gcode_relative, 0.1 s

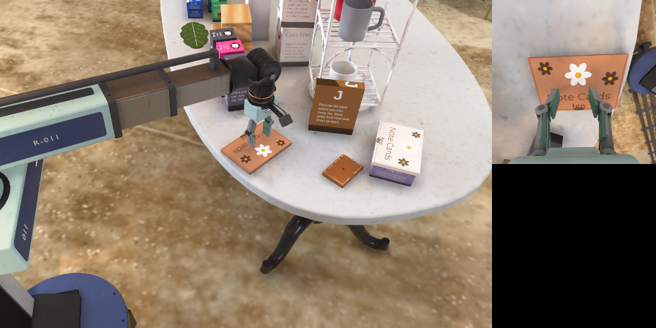R 697 203 43, 0 0 -100, -85 -52 0, 51. Base. Camera 474 -583 834, 15 65 -74, 98 -22 1

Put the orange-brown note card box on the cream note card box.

G91 G1 X0.0 Y0.2 Z-5.5
